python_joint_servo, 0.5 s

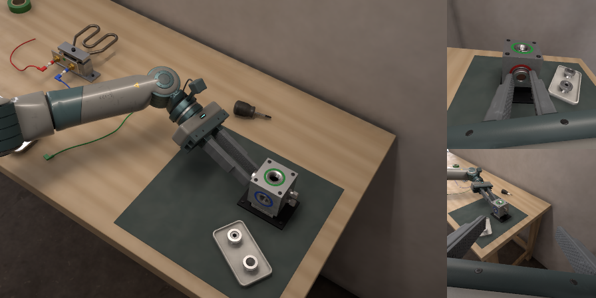R joints -14 58 63 111 -71 87 -25, 440 -563 334, 73 54 -43, 57 -82 -7, 128. L joints 60 5 -63 48 -58 63 -68, 696 -172 66, -16 -92 -35, -96 7 26, 29. Torso joints 725. Camera 125 -377 906, 56 26 -78, 48 -87 5
right.servo_j([-0.243, 1.012, 1.107, 1.932, -1.233, 1.526, -0.439])
right.gripper.move(0.128)
left.servo_j([1.053, 0.091, -1.093, 0.840, -1.019, 1.107, -1.180])
left.gripper.move(0.029)
torso.move(0.725)

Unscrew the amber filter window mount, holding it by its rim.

right.servo_j([-0.243, 1.012, 1.109, 1.932, -1.232, 1.527, -0.439])
left.servo_j([1.012, 0.154, -1.100, 1.022, -1.120, 0.952, -1.302])
left.gripper.move(0.044)
